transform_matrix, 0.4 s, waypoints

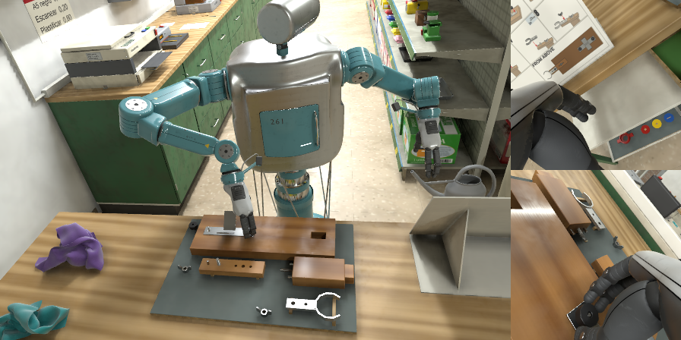R 502 -172 61, 0 -1 -100, 99 13 -1, 27, tips 14 25 123, 24 67 125, 6 68 125. L 330 387 82, -13 0 -99, -99 0 13, 96, tips 15 12 123, 21 -106 124, 4 -106 125. Base. Camera 1286 -90 812, -81 -4 -58, 5 99 -13
right matrix: -0.131 0.991 -0.005 0.502 0.991 0.131 -0.007 -0.172 -0.006 -0.006 -1.000 0.061; gripper: 0.027; thumb: 0.014 0.025 0.123; index: 0.024 0.067 0.125; middle: 0.006 0.068 0.125
left matrix: -0.001 -0.992 -0.126 0.330 -1.000 0.002 -0.005 0.387 0.005 0.126 -0.992 0.082; gripper: 0.096; thumb: 0.015 0.012 0.123; index: 0.021 -0.106 0.124; middle: 0.004 -0.106 0.125
base: 0.000 0.000 0.000

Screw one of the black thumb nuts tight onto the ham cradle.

right matrix: -0.538 0.843 -0.006 0.502 0.843 0.538 -0.002 -0.172 0.002 -0.006 -1.000 0.062; gripper: 0.005; thumb: 0.017 0.049 0.118; index: 0.022 0.055 0.122; middle: 0.006 0.056 0.122
left matrix: -0.001 -0.992 -0.127 0.330 -1.000 0.002 -0.004 0.388 0.005 0.127 -0.992 0.082
